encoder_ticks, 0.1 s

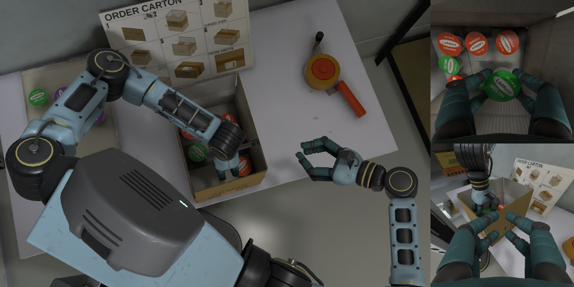R joints -1 69 -12 108 132 -68 3, 387 -205 291, 0 91 -41, 100 0 0, 10, tips 19 -13 132, 19 13 131, -19 13 131, -19 -13 131. L joints 64 14 -99 106 62 -84 138, 313 -24 139, 0 1 -100, -74 -68 -1, 30, tips 19 24 130, 19 -23 130, -19 -25 131, -19 25 131. Torso joints 792. Base. Camera 85 -115 1250, 23 12 -97, 45 -89 0
2033,2832,1906,3276,3546,1271,2084,10,19,-13,132,19,13,131,-19,13,131,-19,-13,131,2780,2209,926,3251,2754,1092,3614,30,19,24,130,19,-23,130,-19,-25,131,-19,25,131,792,0,0,2048

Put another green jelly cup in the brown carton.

2033,2830,1905,3275,3546,1271,2083,10,19,-13,132,19,13,131,-19,13,131,-19,-14,131,2708,2190,864,3137,2677,1196,3578,15,18,19,129,19,-16,128,-19,-15,128,-19,15,129,793,0,0,2048
